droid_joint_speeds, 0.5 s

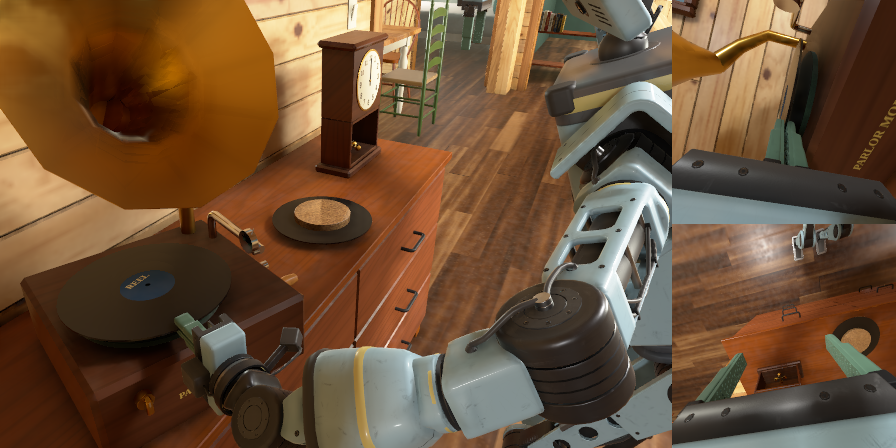R joints 4 130 43 99 130 -98 34, 419 -346 425, 0 0 -100, 0 100 0, 110. L joints 56 84 -62 76 -140 -43 -47, 552 578 165, 92 -38 0, 0 0 -100, 3. Torso joints 430. Camera 135 983 629, 38 -79 -48, -90 -44 2

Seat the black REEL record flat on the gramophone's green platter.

[0.00, 0.00, 0.00, 0.00, 0.00, 0.00, 0.00, 0.00, -0.02, -0.09, -0.01, -0.09, -0.02, -0.03, -0.04, 1.00, 0.000]
